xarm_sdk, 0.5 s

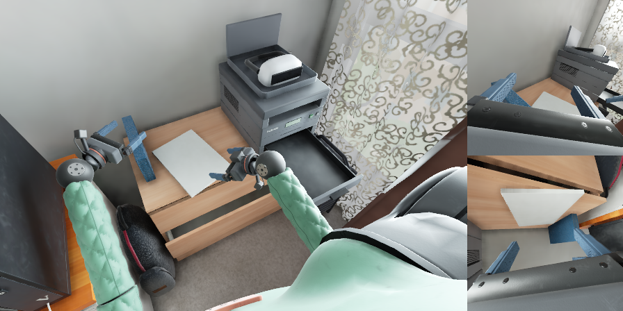R 598 -241 131, 73 42 -53, -53 84 -6, 110. L 788 11 244, 61 -79 -7, -79 -61 -2, 110. Camera 125 -38 801, 56 -29 -77, -46 -89 0
right.set_servo_cartesian([598.2, -240.9, 131.1, -173.7, 57.6, -142.4])
right.set_gripper_position(850)
left.set_servo_cartesian([787.7, 11.4, 244.3, -165.2, -85.7, -67.0])
left.set_gripper_position(850)

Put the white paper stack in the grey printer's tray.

right.set_servo_cartesian([698.0, -189.5, 79.4, -178.8, 44.3, -148.4])
left.set_servo_cartesian([787.6, 11.4, 244.3, -164.6, -85.8, -67.7])
